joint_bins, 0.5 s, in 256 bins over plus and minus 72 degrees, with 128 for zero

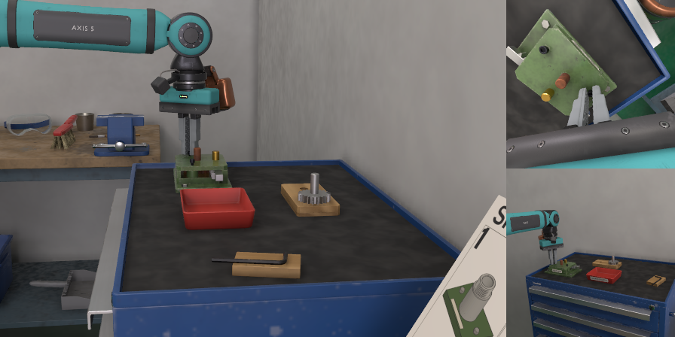R joints 3 4 89 0 87 -58, 699 -39 1019, 0 0 -100, -81 59 0, 8. Camera 494 -1310 1277, 25 94 -23, 97 -25 1

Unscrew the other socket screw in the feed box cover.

128 128 128 127 128 24 0
